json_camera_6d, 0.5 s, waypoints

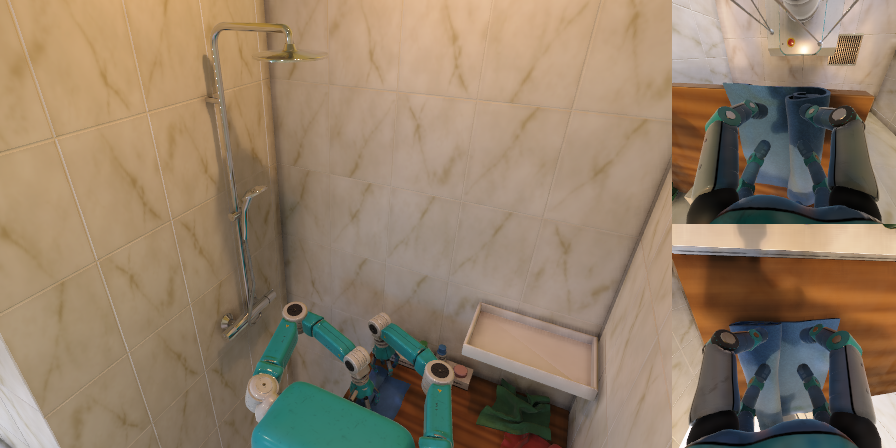R 196 562 1642, 15 89 42, 28 37 -89, 50, tips 0 -32 123, 31 0 123, 0 32 123, -32 0 123. L 104 646 1491, 16 90 41, -95 25 -18, 50, tips 0 32 123, 32 0 123, 0 -32 123, -32 0 123. Base. Camera 1357, 0 -87 -49
{"right": {"position": [0.196, 0.562, 1.642], "rotation": [0.947, -0.255, 0.195, 0.282, 0.369, -0.886], "gripper": 0.050, "thumb": [0.000, -0.032, 0.123], "index": [0.031, 0.000, 0.123], "middle": [0.000, 0.032, 0.123], "ring": [-0.032, 0.000, 0.123]}, "left": {"position": [0.104, 0.646, 1.491], "rotation": [0.268, 0.359, -0.894, -0.950, 0.252, -0.184], "gripper": 0.050, "thumb": [0.000, 0.032, 0.123], "index": [0.032, 0.000, 0.123], "middle": [0.000, -0.032, 0.123], "ring": [-0.032, 0.000, 0.123]}, "base": [0.000, 0.000, 0.000]}

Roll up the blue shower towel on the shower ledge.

{"right": {"position": [0.154, 0.560, 1.657], "rotation": [0.953, -0.207, 0.219, 0.288, 0.410, -0.865], "gripper": 0.051, "thumb": [0.000, -0.032, 0.123], "index": [0.032, 0.000, 0.123], "middle": [0.000, 0.032, 0.123], "ring": [-0.032, 0.000, 0.123]}, "left": {"position": [0.068, 0.645, 1.505], "rotation": [0.274, 0.405, -0.872, -0.956, 0.211, -0.202], "gripper": 0.050, "thumb": [0.000, 0.032, 0.123], "index": [0.032, 0.000, 0.123], "middle": [0.000, -0.032, 0.123], "ring": [-0.032, 0.000, 0.123]}, "base": [0.000, 0.000, 0.000]}
